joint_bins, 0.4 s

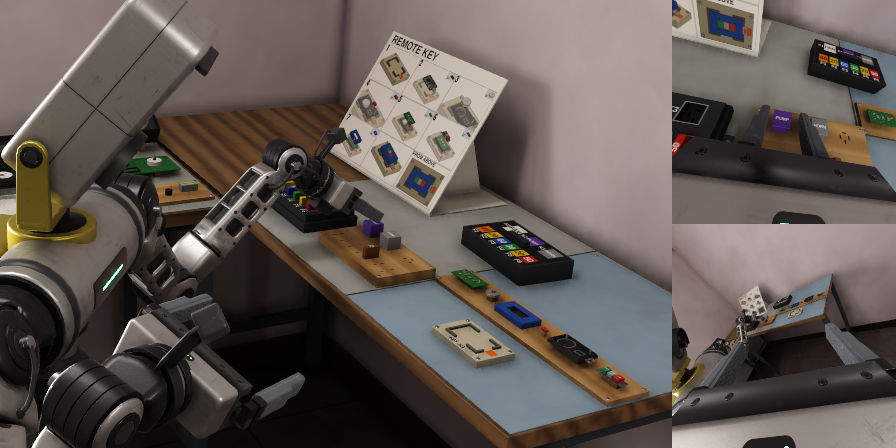R joints 26 48 36 121 -57 89 7, 327 -263 289, 38 91 -15, 83 -41 -37, 110. L joints -1 41 56 101 -145 76 -4, 359 689 68, 67 50 -55, 59 -80 0, 40. Torso joints 220. Base. Camera 502 -1175 792, -10 92 -37, 99 13 7

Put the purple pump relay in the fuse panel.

128 128 128 128 128 128 128 255 129 125 122 118 126 115 125 92 128 128 128 128
